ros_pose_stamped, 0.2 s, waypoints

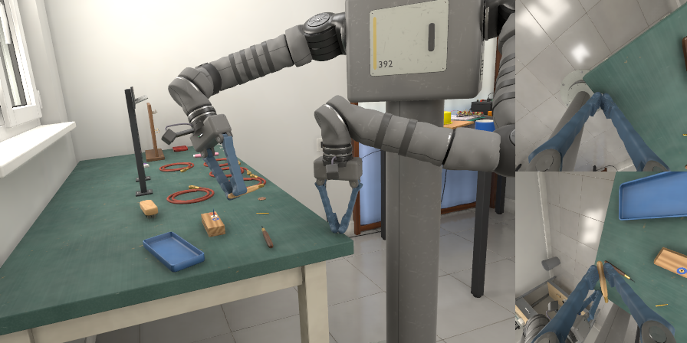R 505 -263 129, 13 48 -87, -23 -84 -50, 10. L 350 -94 12, 0 -1 -100, 8 -100 1, 0. Camera 1142 213 367, -81 -53 -24, -53 85 -8
right_pose: {position: {x: 0.5049, y: -0.2633, z: 0.1295}, orientation: {x: -0.957, y: 0.127, z: -0.033, w: 0.257}}
right_gripper: {position: 0.0102}
left_pose: {position: {x: 0.3502, y: -0.0935, z: 0.0118}, orientation: {x: 0.999, y: 0.042, z: 0.000, w: 0.004}}
left_gripper: {position: 0.0000}

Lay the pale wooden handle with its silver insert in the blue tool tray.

right_pose: {position: {x: 0.5050, y: -0.2634, z: 0.1294}, orientation: {x: -0.958, y: 0.127, z: -0.033, w: 0.257}}
right_gripper: {position: 0.0000}
left_pose: {position: {x: 0.3503, y: -0.0904, z: 0.0081}, orientation: {x: 0.999, y: 0.043, z: -0.001, w: 0.001}}
